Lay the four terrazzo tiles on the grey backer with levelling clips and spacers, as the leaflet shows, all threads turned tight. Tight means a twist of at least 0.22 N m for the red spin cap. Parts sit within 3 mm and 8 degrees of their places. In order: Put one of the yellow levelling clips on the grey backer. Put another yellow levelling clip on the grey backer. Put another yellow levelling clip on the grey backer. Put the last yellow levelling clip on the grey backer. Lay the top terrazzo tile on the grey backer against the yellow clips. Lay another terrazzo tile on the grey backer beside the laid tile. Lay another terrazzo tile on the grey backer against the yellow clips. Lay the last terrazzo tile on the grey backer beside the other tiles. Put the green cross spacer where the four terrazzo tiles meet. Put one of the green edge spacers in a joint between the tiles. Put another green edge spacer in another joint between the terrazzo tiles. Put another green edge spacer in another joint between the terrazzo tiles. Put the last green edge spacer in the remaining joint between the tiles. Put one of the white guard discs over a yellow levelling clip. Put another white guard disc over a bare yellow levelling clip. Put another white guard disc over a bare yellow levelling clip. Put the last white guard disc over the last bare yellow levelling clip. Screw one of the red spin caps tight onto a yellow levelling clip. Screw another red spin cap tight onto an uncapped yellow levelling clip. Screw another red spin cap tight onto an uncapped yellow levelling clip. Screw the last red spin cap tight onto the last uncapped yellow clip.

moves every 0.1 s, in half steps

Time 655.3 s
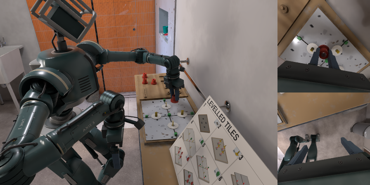C527 R475629379497600499501499400110e423585328 L545635485511599509555502416026e499589547

L546502417
L536504435498500499500
L523512460
L513518482
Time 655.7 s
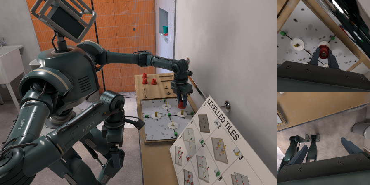C527 R474629379497600499501499400110e423585328 L551637473511599509555501416026e504589531

L506518495
L501512498
L500506500
hold
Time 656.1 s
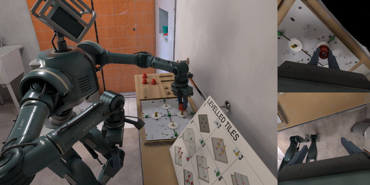C527 R474629379497600499501499400110e423585328 L552639473511599508555501416026e504591530

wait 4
L500502500
L500504500
L500508500
L500510500
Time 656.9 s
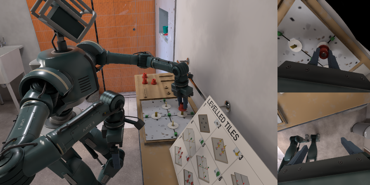C527 R474629379497600499501499400110e423585328 L552640473511599508555501416026e504591530

L500512500
L500512500
L500512500
L500510500
